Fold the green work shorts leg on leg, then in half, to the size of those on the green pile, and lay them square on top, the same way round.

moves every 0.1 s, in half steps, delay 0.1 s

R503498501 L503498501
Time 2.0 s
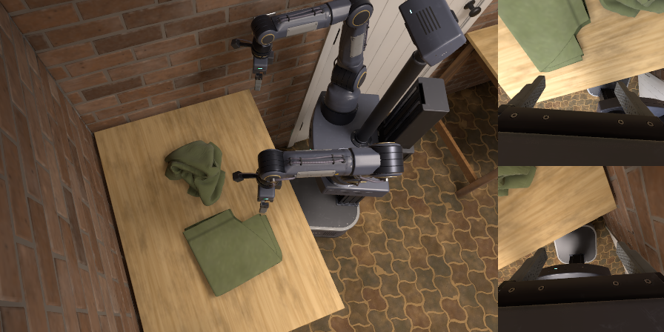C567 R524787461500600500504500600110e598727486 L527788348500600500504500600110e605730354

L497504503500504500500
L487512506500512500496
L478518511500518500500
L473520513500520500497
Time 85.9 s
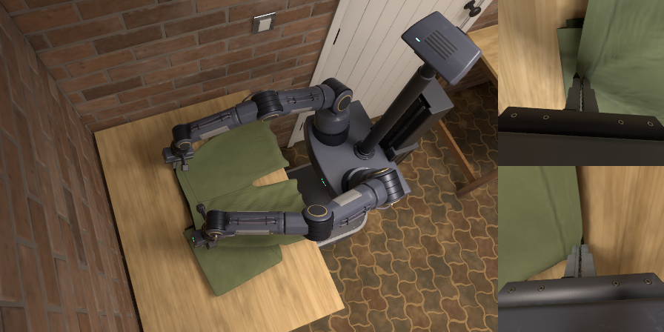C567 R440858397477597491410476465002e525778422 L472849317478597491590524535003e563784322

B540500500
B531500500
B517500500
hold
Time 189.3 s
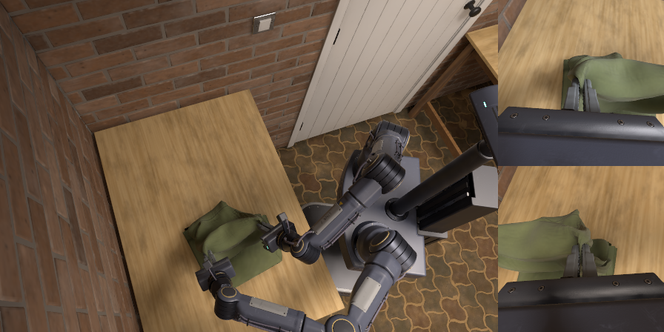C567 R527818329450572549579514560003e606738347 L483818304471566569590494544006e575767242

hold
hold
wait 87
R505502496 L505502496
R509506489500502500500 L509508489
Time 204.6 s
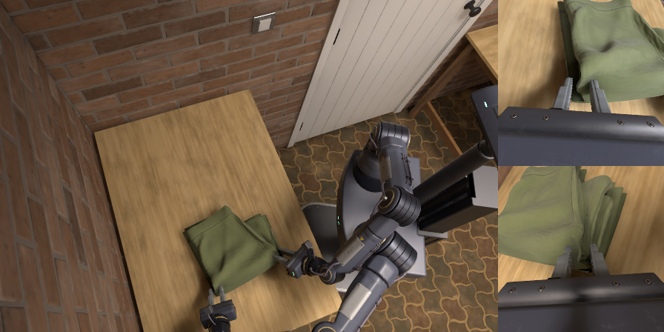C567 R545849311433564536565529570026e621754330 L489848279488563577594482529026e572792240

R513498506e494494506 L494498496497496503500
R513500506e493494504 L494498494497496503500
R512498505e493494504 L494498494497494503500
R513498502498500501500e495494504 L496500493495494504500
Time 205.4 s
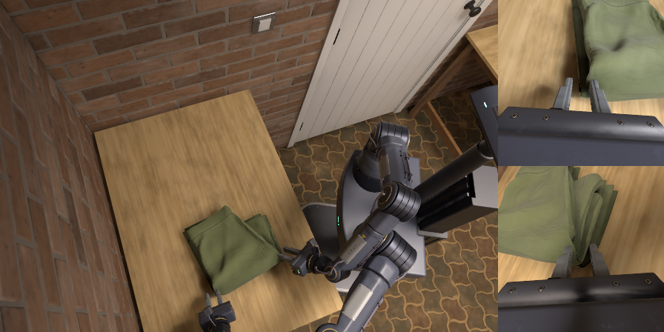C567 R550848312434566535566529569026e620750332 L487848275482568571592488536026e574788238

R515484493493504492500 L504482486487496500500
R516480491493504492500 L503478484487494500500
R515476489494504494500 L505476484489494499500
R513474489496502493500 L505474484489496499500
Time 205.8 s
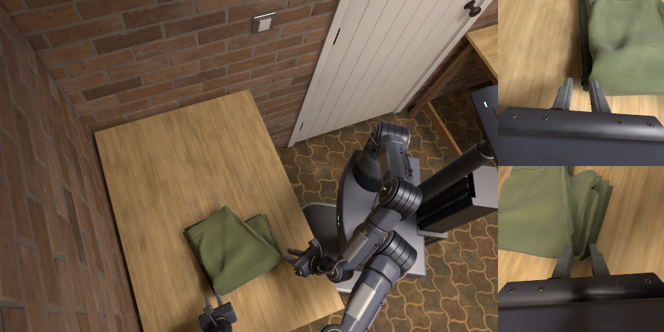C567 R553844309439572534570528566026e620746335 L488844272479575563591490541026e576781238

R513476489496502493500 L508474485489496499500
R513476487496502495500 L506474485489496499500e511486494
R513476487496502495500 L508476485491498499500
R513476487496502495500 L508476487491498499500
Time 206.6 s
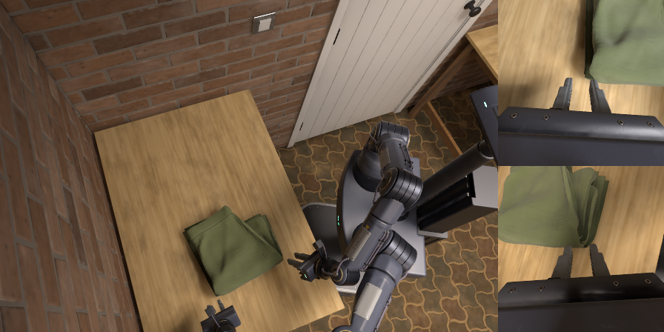C567 R557836304446578532574526563026e619741339 L490836266478582553589494545026e579773237

hold
hold
R492492502499502496503 L508492512500500500503
R482488504500506494506 L514486525499500498506
R475486506501508491500 L519484532497502497500
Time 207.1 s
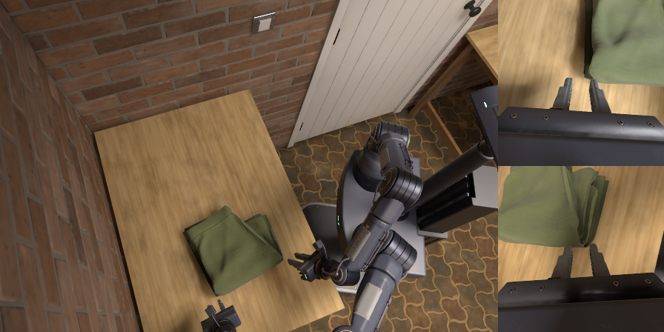C567 R555835305448579533575524561032e616741340 L491835268479582553589494545026e580771237

R471488507503508489503 L521486537496502495510
R468490511502508487500 L522490541498502494500
R464494512502508487504 L524494543498502494503
R463496510502508487500 L524498543
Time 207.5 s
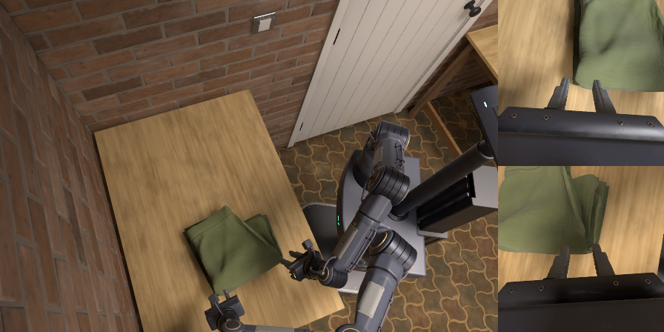C567 R548833306457582537580516557039e607744342 L494833276482584552589491544039e581766238

R465500509503506489503 L522500541497500497503
R467510509499504492500 L519508538496498499500
R468518511498504494500 L516514535494498502500
R473520509498502494500 L513518527
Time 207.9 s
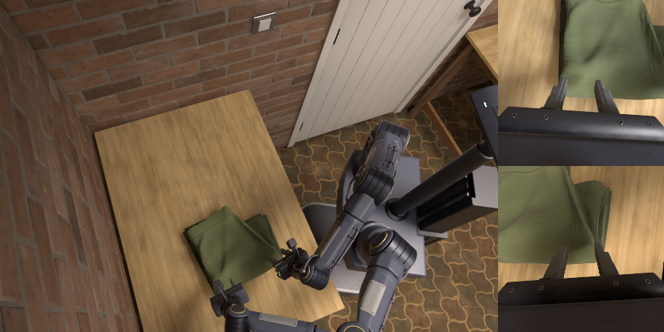C567 R540834307466585539584509554042e599750342 L498834284483585549589492545042e582762239

R479518507 L511518522496500499500
R489510504 L509510514
R499502503498500501500
hold
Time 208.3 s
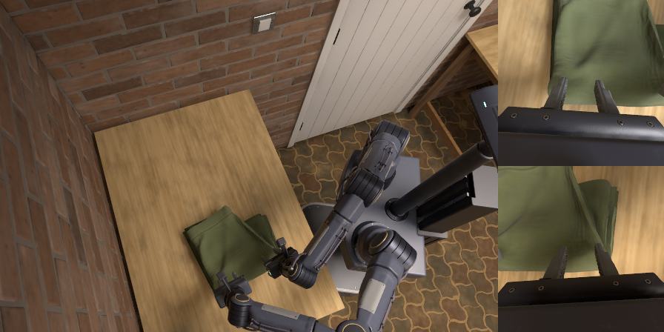C567 R536838308468586539584508553042e597752342 L500838288483586547589492545042e581761240

hold
hold
R503504503 L503504501
R503508503 L503508501
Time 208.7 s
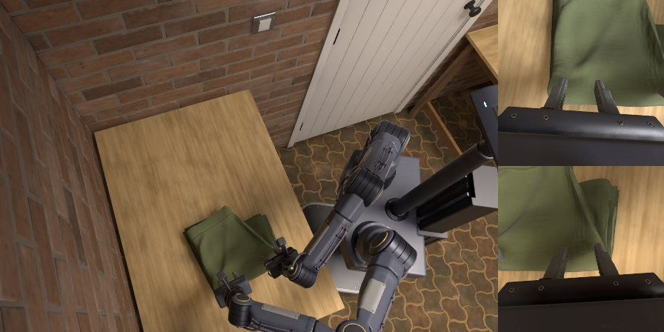C567 R536838308468586539584508553042e597752342 L500838288483586547589492545042e581762240

R503510501 L503510501
R503510501 L503510501
R503510501 L503510501
R503510503 L503510501
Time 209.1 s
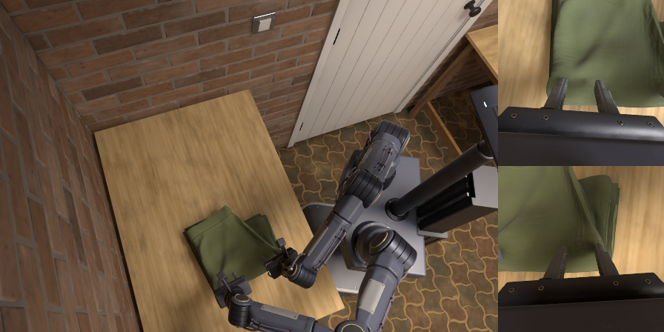C567 R536841308468586539584508553042e596754342 L500841288483586547589492545042e580763239

R501510502 L501508502
R501510502 L501508502
R503510501 L503510501
R503510503 L503510501
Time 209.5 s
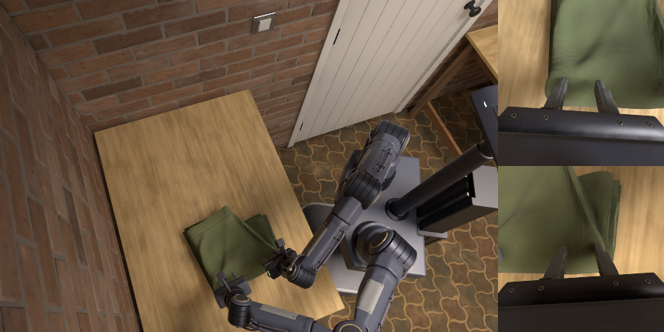C567 R536843308468586539584508553042e596755341 L499843288483586547589492545042e580764239

R503510503 L503508501
R503510501 L503508503
R503510501 L503510503
R503508501 L503510501e500516494
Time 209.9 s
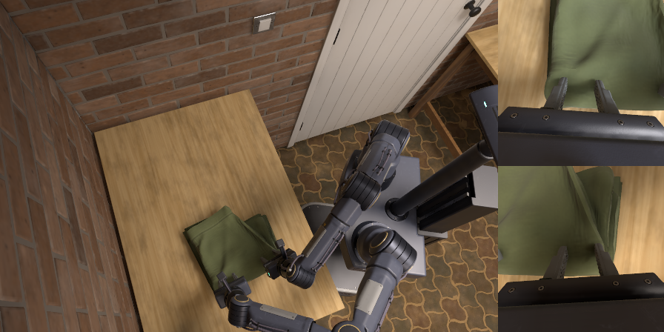C567 R536846308468586539584508553042e596756341 L500846288483586547589492545042e579766239

R503508501 L503510501
R503510501 L503510501
R503512501 L501510502
R501510504 L501508502
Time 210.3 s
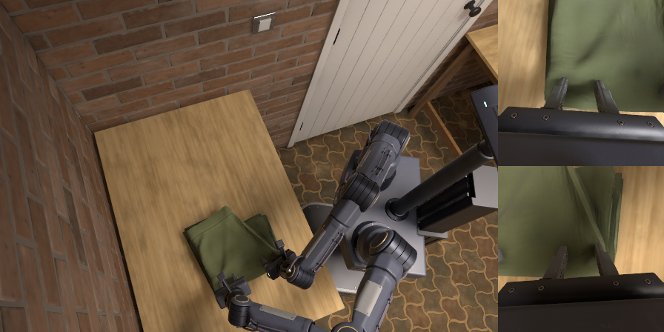C567 R536849308468586539584508553042e596758340 L499848288483586547589492545042e579768238

R501510502 L503508501
R503508501 L503508501
R503504501
hold
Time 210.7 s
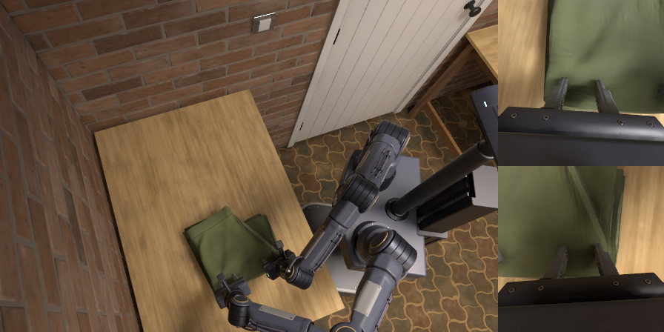C567 R536850308468586539584508553042e595759340 L499850288483586548589492545042e579769238

L503500501
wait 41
R503492501 L504492501
R504484501 L504484501
R504476499 L504478501500498500500
R504472499 L504472499
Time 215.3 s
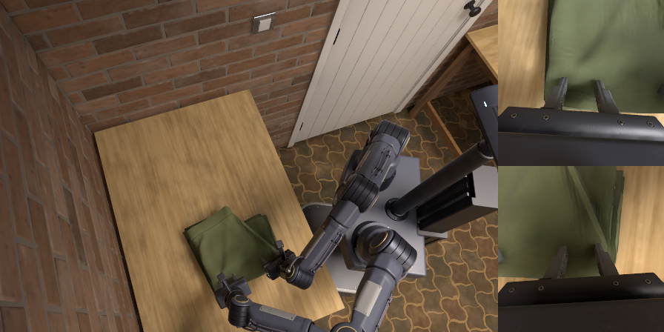C567 R536848308468586539584508553042e596757340 L500848288483586547589492545042e580767238

R504468499 L503470497
R506468498502502499503 L505468496501500502503
R505466496 L505466496
R507466496500500500516 L506466494500500500516
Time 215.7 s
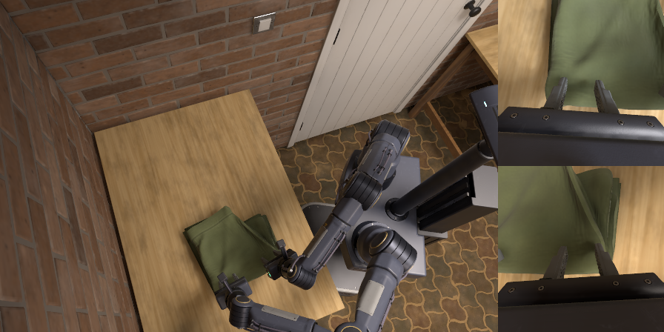C567 R537842307468586540585507552042e597755341 L500842287482586548588493546042e582763238

R511466496497498499500 L505466490497500499500
R517466494496500499517 L504466486495500497513
R523466493496500499500 L503466482
R531468492497500497512 L505468477497500499513
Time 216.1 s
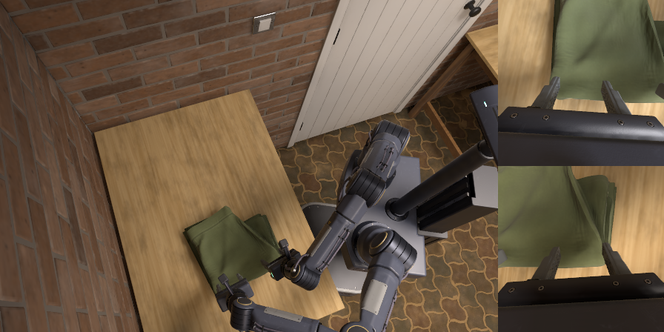C567 R539834306469587538585508553072e599749342 L501834284483587546588493546071e584759239

R537468492497500497500 L506468473495500497500
R541470491495500497511e514476510 L503470472495500497511
R541472491e513478508 L503472472
R543474490497500499509 L503474470497500499509
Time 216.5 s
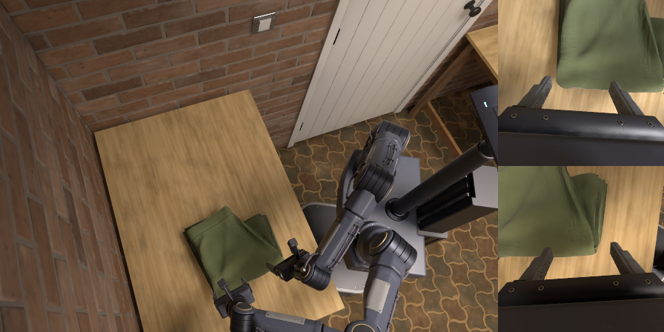C567 R548827303471589535585508553095e603744345 L502827277485589543588492546095e586756239

R543478490497500499500 L503478470495500497500
R542480493497500499506 L503480472495500497506
R536484495497502499500 L503482476
R532486494 L501484479
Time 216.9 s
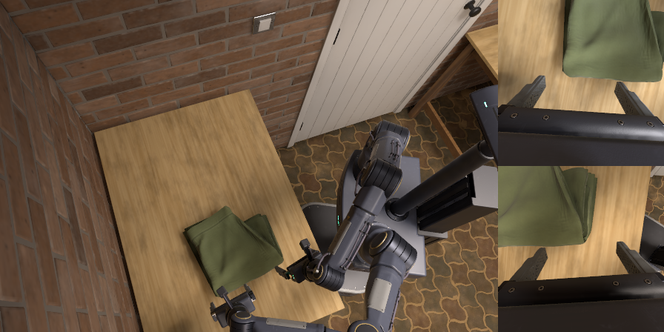C567 R555823301471590533585508552110e607739346 L502824271486590541588492547110e587754239

R518492498497500499500
R507496502 L504496499
hold
L503498501
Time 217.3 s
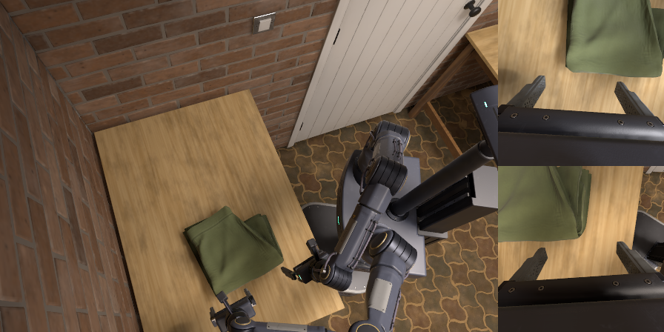C567 R558822301472590532585508552110e608738346 L502822269486590541588492547110e587754239

hold
hold
hold
L501500502
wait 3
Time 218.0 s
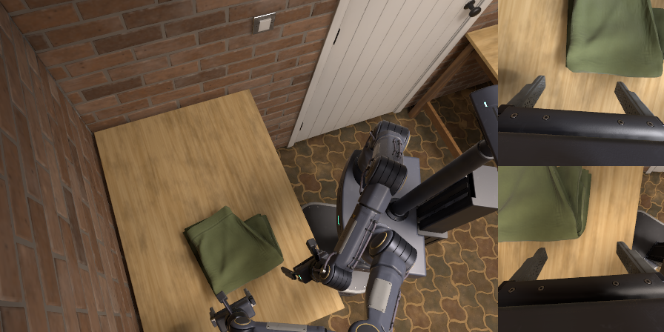C567 R558822301472590532585508552110e608738346 L502823269486590541588492547110e587754239

hold
hold
hold
hold
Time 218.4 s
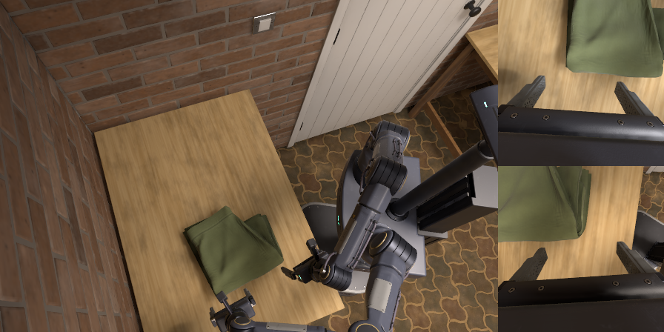C567 R558822301472590532585508552110e608738346 L502823269486590541588492547110e587754239

hold
hold
hold
hold
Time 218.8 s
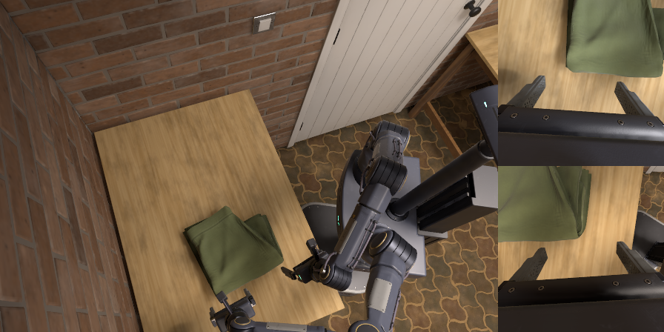C567 R558822301472590532585508552110e608738346 L502823269486590541588492547110e587754239

done
